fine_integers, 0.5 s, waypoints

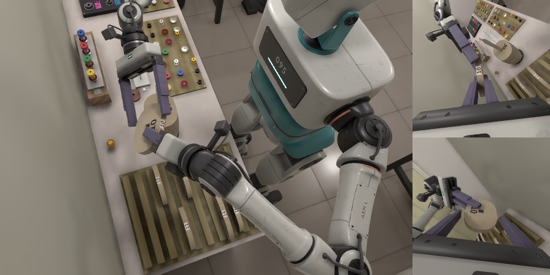R 493 -20 360, 17 94 -30, 61 -34 -72, 118. L 501 34 367, 28 -73 -62, -63 35 -70, 15. Base. Camera 553 338 1057, -23 -33 -92, -92 39 8
49348,-2049,35994,-18530,-5169,-6106,11816,50086,3404,36677,11387,-25425,13427,1540,0,0,0

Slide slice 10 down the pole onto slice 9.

50855,609,36078,-18527,-5156,-6129,11816,50062,3394,36697,11376,-25419,13435,1052,5,-1,0
